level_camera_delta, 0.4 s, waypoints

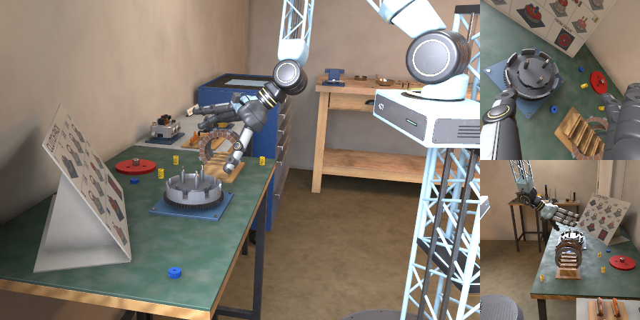R -56 346 1246, -72 70 -1, -44 -45 78, 152, tips 0 -93 176, 30 122 160, 0 91 178, -30 123 159. Base. Camera 1353, 1 30 95, 100 -3 0

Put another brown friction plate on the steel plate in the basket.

R518490566550493468500t500501500i500503497m500499500r500503497 B500500500
